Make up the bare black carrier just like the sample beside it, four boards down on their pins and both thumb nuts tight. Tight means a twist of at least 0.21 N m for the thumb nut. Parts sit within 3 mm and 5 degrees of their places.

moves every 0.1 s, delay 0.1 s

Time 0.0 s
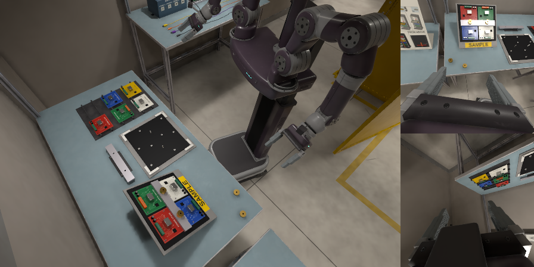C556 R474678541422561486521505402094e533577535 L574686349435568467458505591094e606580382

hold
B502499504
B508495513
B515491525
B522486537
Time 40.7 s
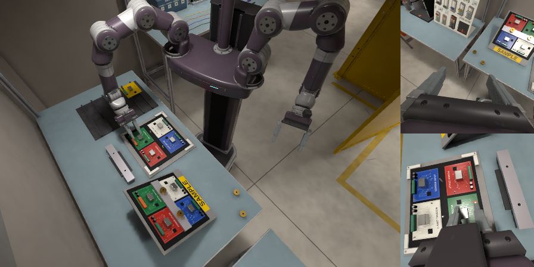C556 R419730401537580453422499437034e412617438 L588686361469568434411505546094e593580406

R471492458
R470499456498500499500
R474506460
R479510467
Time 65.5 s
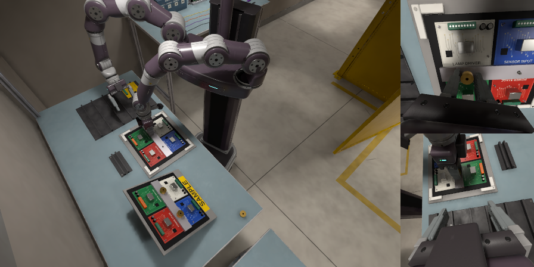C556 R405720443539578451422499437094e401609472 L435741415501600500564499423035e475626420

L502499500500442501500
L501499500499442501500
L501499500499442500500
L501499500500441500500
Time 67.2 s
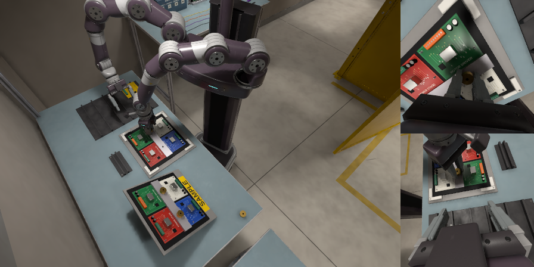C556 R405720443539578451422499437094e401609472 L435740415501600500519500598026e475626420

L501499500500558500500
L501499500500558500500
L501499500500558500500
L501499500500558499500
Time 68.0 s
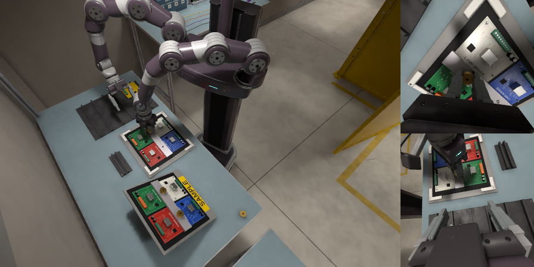C556 R405720443539578451423499437094e401609472 L435741415500600499587500451025e475626420

L501499500500558499500
L501499500500559499500
L501499500500559499500
L502499500500558499500
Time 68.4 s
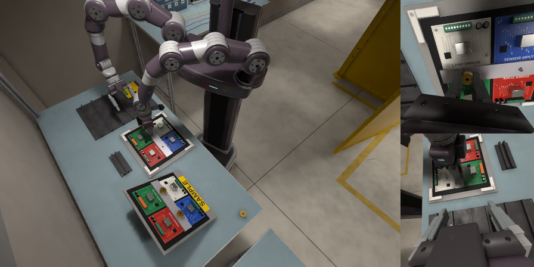C556 R405720443539578451422499437094e401609472 L435741415500600500527500404025e475626420

L502499500500558499500
L502499500500558499500
L502499500500558499500
L502499500500559499500
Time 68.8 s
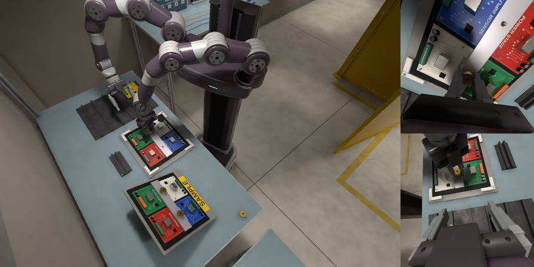C556 R405720443539578451422499437094e401609472 L435741415500600500442500419025e475626420

L502499500500558500500
L502499500500558500500
L502499500500559499500
L502499500500559499500
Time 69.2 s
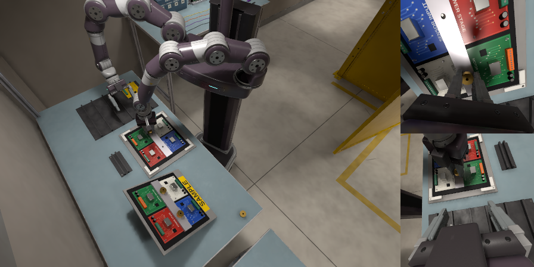C556 R405720443539578451422499437094e401609472 L435741415500600500400500495025e475626420

L502499500500558499500
L502499500500558499500
L502499500500558499500
L502499500500554499510
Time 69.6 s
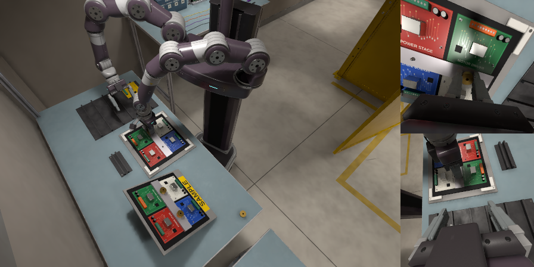C556 R405720443539578451422499437094e401609472 L435741415500600500434500575025e475626420

L502499500500533499500
L502499500500512500500
L501499500500502500500
L501499500500495500500
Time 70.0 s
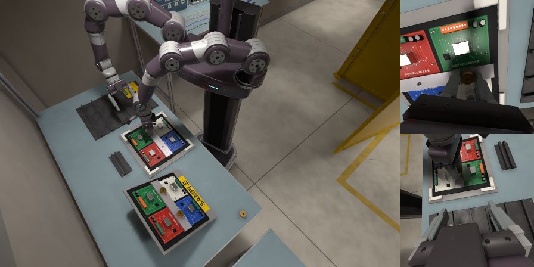C556 R405720443539578451423499437094e401609472 L435741415501600500470500595035e476627420

L501499501500475500500
L502499501500453500500
L502499500499443500500
L501499500499441500500
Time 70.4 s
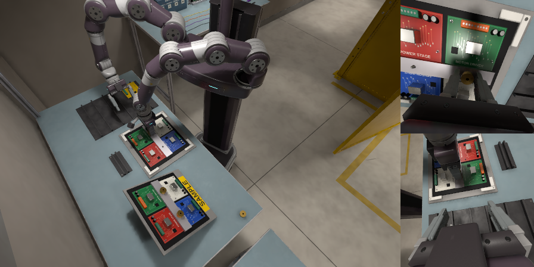C556 R405720443539578451422499437094e401609472 L436741415501600500429501570035e476627420

L501499501499441501500
L501499500499442501500
L501499500500441500500
L501499500500441500500
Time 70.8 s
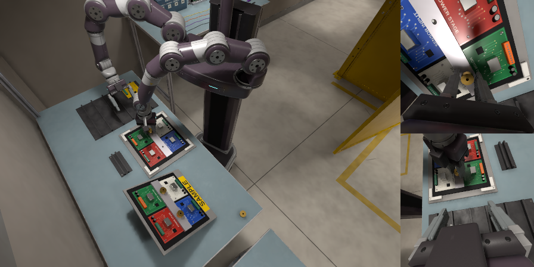C556 R405720443539578451422499437094e401609472 L435741415501600500403501477035e476627420

Re501501500 L501499500500441500500e497499500
L501499501500443501500
L502499501499442500500
L502499500499442500500
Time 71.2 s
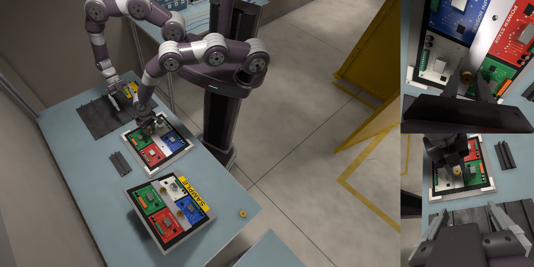C556 R405720443539578451423499437094e401609472 L435741415501600500448500415035e475626420

L502499500500442501500
L502499500500441501500
L501499500500442500500
L500499501500441500500
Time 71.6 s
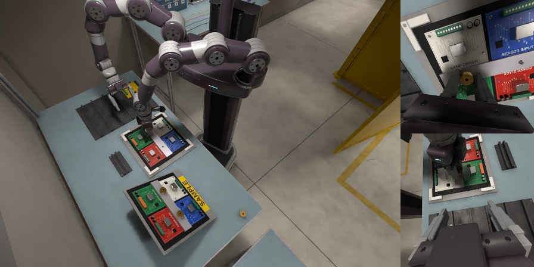C556 R405720443539578451422499437094e401609472 L435741415501600500545499410035e475626420

L501499501500442500500
L502499500499442501500
L501499500499441501500
L501499501500442501500
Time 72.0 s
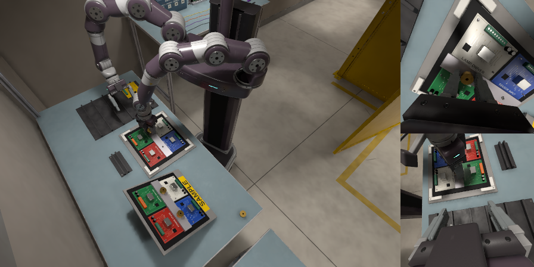C556 R405720443539578451422499437094e401609472 L435741415501600499595499468035e475626420

L502499500500442500500
L502499500500442500500
L501499500499442501500
L501499500499442501500
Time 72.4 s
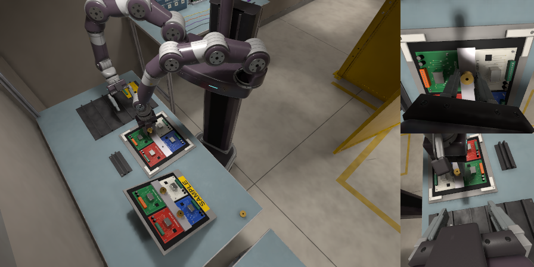C556 R405720443539578451422499437094e401609472 L435741415501600500584499554035e475627420

L501499501500442501500
L501499501500446500480
L502499500500466500500
L502499500
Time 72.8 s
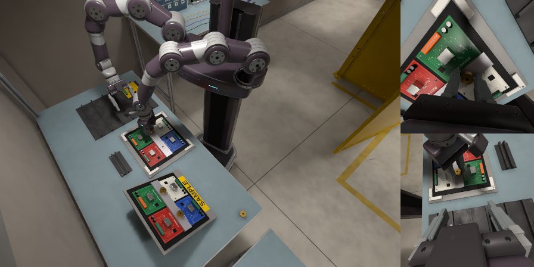C556 R405720443539578451422499437094e401609472 L435741415501600500518500598026e475627420

hold
hold
hold
L502499500500525500500
L502499500500549500500
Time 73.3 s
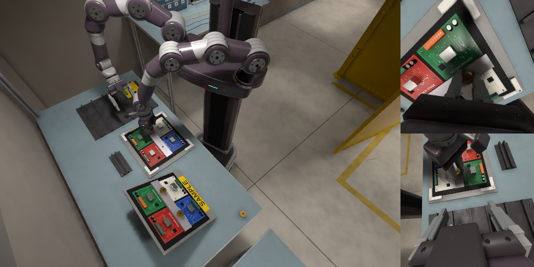C556 R405720443539578451422499437094e401609472 L435741415501600500520500598026e475626420

L501499500500557500500
L502499500500558500500
L502499500500558500500
L502499500500559499500
